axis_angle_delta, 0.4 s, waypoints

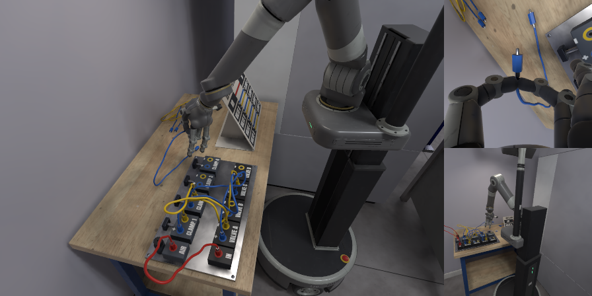R 629 32 178, 49 -27 -83, -48 71 -51, 0, tips 0 -12 160, 30 94 176, 0 8 161, -30 95 176. Base. Camera 430 793 747, 6 -76 -65, -100 -6 -2

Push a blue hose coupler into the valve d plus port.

position: -3.2 2.0 2.3; rotation: 0.45 -0.64 0.62 13.6; thumb: 0.0 1.9 -1.4; index: 0.0 0.0 0.0; middle: 0.0 -2.8 -2.1; ring: 0.0 -0.1 0.1
base: 0.0 0.0 0.0
